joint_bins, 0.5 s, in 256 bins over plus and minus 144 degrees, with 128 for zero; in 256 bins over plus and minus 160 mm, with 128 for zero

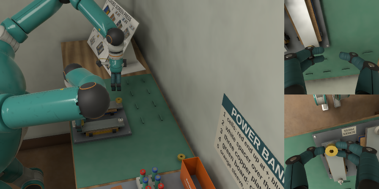R joints 124 53 -91 131 -84 73 -158, 340 -59 869, 0 1 -100, 16 99 1, 22, tips 0 -23 129, 12 17 131, -12 16 131. L joints 142 55 -119 99 -61 63 133, 516 123 903, 0 0 -100, 24 97 -1, 33, tips 0 26 130, 12 -24 130, -12 -24 131. Torso joints 396. Base. Camera 331 -1036 1690, 20 79 -58, 97 -24 1

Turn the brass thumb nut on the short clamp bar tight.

128 128 128 128 128 128 129 10 128 134 126 128 128 127 128 126 127 128 128 128 128 128 128 128 68 128 128 128 128 128 128 128 128 128 128 128 128 128
